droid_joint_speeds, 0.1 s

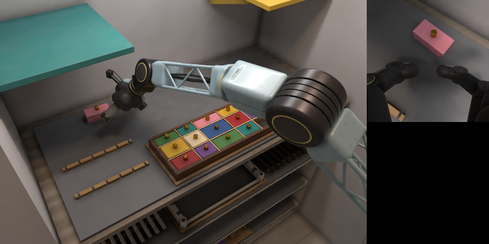R joints -21 44 -28 71 46 32 52, 1041 114 88, 65 15 -75, 23 -97 1, 27, tips 0 -26 158, 30 122 159, 0 24 160, -30 125 157. Torso joints 312. Camera 316 611 793, 46 -58 -67, -78 -63 0

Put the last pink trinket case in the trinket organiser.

[-0.23, 0.48, -0.57, -0.58, -0.15, 0.06, 1.10, 0.82, 0.000, 0.000, 0.000, 0.000, 0.000, 0.000, 0.000, 0.000, 0.000, 0.000, 0.000, 0.000, 0.000]
